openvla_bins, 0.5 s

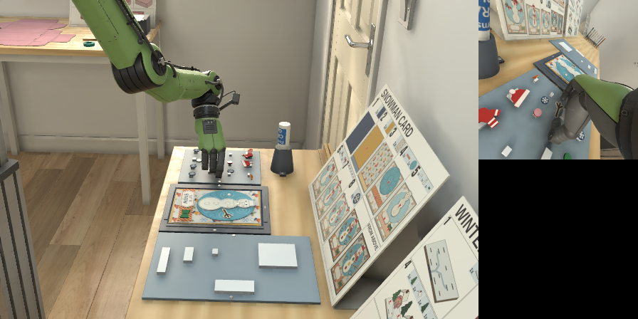R -57 36 1373, -1 91 42, 17 42 -89, 26, tips 16 19 106, 16 76 107, 7 43 75, -10 40 66. Base. Camera 645, 2 -89 -45

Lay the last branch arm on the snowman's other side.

128 128 128 128 128 128 46 129 132 127 129 121 128 128 128 128 128 128 128 128 128 128
